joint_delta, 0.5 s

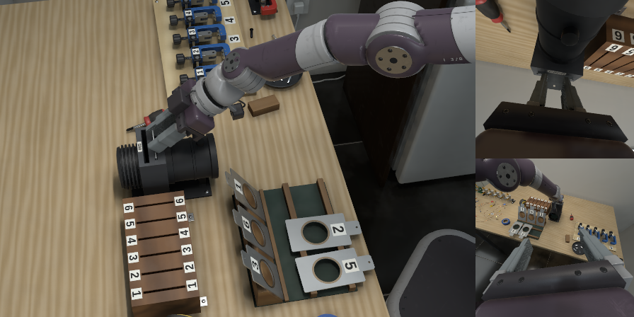R joints -10 -8 26 136 118 44 10, 378 6 418, 49 71 -50, 87 -43 25, 94. L joints 15 74 26 28 111 -21 -92, 701 435 148, 54 49 -68, -68 74 -1, 29. Torso joints 837. Base. Camera 170 1004 1111, 32 -51 -80, -84 -54 1

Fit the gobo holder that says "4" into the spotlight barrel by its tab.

R500500500500499500501500 L499501498501501500499516 B500500500
